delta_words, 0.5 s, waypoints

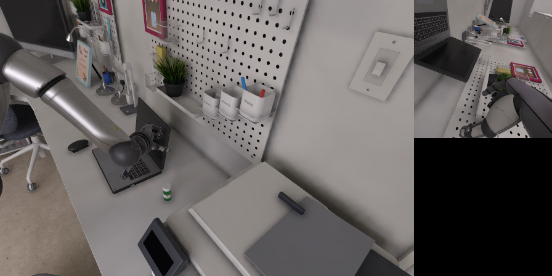R -113 452 567, 62 60 51, -47 -23 85, 43, tips 13 1 105, 12 78 105, 5 36 63, -9 34 55. Camera 744, 4 61 79, 100 -7 0

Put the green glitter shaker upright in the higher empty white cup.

R left 17 down 147 near 6 tipnear 3 cw 12 tipright 3 close 1t500500500i500500501m500500500r500500500
